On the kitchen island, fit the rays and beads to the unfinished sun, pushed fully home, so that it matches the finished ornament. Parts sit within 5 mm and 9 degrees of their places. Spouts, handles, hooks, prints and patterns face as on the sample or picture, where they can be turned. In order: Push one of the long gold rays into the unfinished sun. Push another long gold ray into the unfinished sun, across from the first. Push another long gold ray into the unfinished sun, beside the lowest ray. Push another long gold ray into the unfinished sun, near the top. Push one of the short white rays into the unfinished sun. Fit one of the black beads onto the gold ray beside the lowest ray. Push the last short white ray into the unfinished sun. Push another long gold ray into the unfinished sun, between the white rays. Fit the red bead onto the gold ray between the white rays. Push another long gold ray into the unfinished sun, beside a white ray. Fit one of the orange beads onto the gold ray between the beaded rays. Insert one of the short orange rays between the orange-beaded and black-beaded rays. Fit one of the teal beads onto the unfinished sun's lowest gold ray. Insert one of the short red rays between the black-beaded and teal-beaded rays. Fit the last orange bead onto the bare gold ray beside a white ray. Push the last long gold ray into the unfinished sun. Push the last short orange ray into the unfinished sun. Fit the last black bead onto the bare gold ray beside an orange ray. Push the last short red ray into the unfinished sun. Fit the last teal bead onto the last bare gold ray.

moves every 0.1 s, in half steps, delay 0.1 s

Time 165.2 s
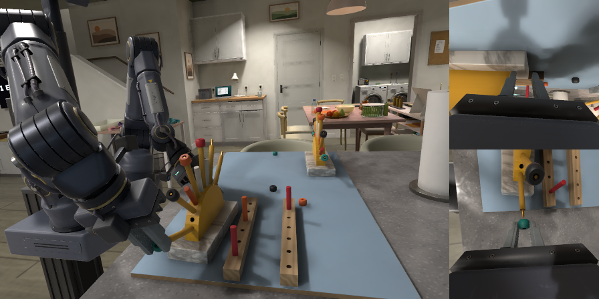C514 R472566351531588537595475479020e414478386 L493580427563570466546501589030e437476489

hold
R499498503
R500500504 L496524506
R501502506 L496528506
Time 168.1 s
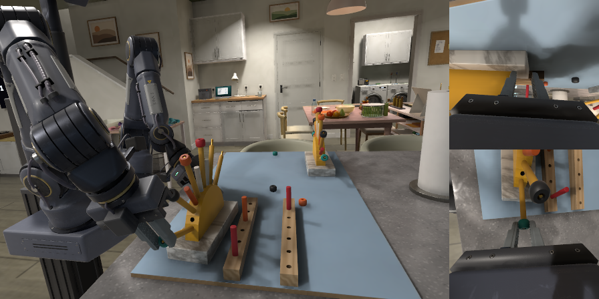C514 R473568357532589533594475478020e411475388 L493580427564569466546501589029e438476489

hold
L497530504
hold
hold
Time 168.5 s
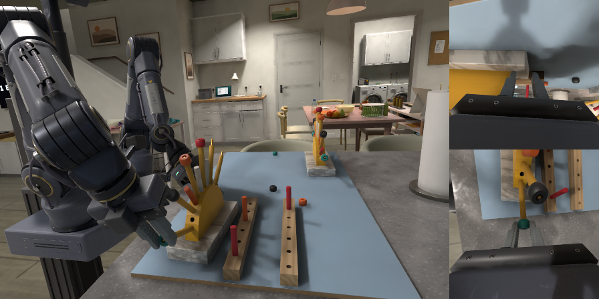C514 R473568357532589533594474478020e411475388 L493580427564568466546502589030e438476489

R502502508
R502504510
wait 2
R502502508501500502510
R501502506501500502505
hold
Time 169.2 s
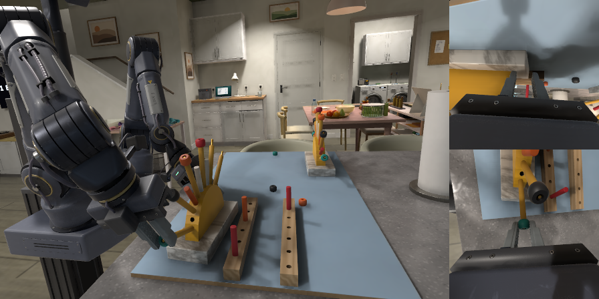C514 R473568357532589533594475478020e411475388 L493580427564568466546502589030e438476489

R502500504502498499500
hold
R499498498
R495496489
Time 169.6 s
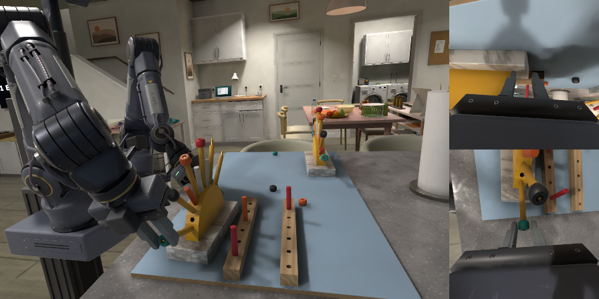C514 R473568357532589534594475479025e411476388 L493580427564568465546502589030e438476489

R491490477
R491484471
R492480473
R506480490496500502500
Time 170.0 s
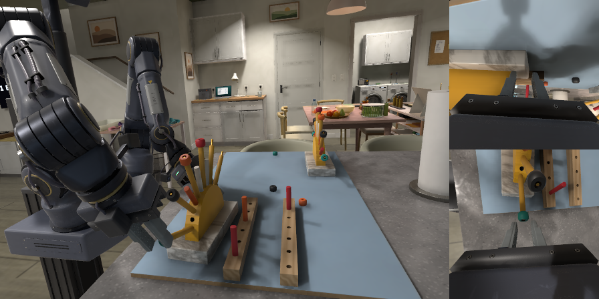C514 R471565352532589534594475478025e412476387 L493580427564568465546502589030e438476489

R527480509492498506500
R547482524485494511500
R561486531478490515500
R569492534474488519500
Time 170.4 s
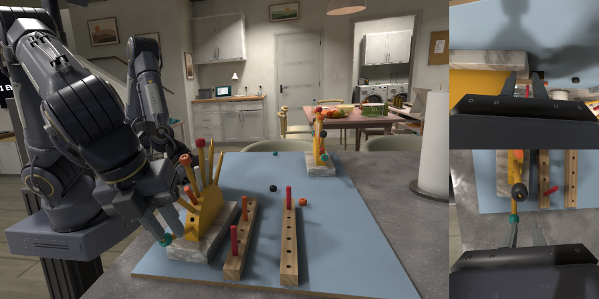C514 R477562353527592529596478482025e413476389 L493580427564568466546502589030e438476489

R574498534470488521500
R571506537470488521500
R565512540472488520500
R557516540475490517500
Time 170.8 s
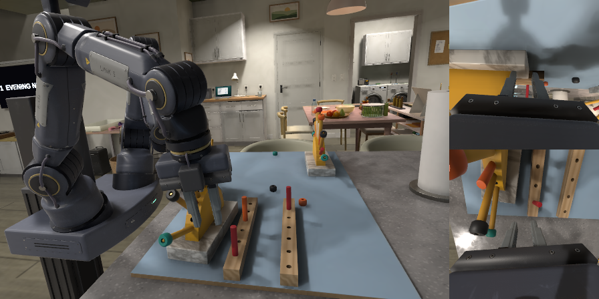C514 R493562361508599509600492495025e426478397 L493580427564568465546502589030e438476489

R545518534479492512500
R526518523
R512518512496498502500
R504510505
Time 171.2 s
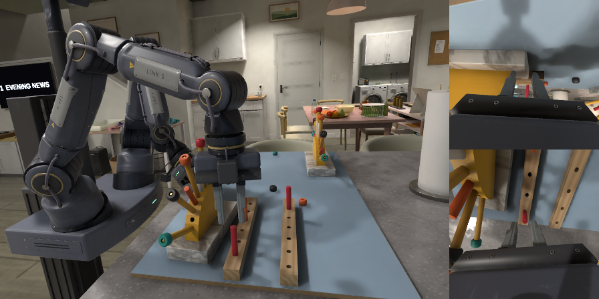C514 R502566367500600497600500500025e437482405 L493580427564568465546502589030e438476489

hold
hold
R498500501
R498502501
R498514501503500501500
